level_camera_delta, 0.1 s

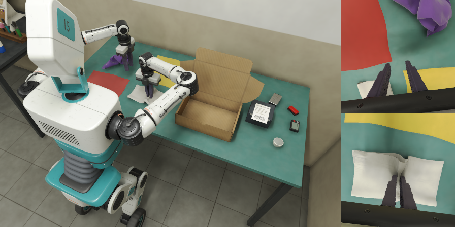R -115 1002 953, 0 100 0, 92 0 -39, 9. L -246 930 1124, 0 100 0, 39 0 92, 39. Base. Camera 1018, 0 77 63, 100 -1 0

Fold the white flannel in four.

R500490500500500500496 L500500500 B500500500
